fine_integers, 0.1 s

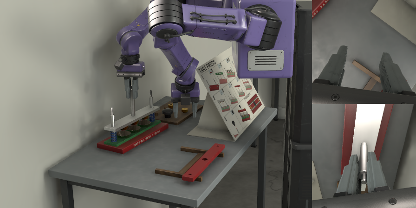R 499 -92 173, 0 0 -100, 99 -15 0, 15. L 300 3 133, 3 -42 -91, -100 -7 0, 54. Base. Camera 234 1738 723, 9 -95 -30, -100 -8 -4
49857,-9247,17290,-23858,-20410,-58,1535,29993,275,13312,20502,-19196,4602,5384,0,0,0

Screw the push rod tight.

49744,-9336,17280,-28847,-12421,-62,36,29963,206,13315,20507,-19202,4597,5384,-7,0,-3
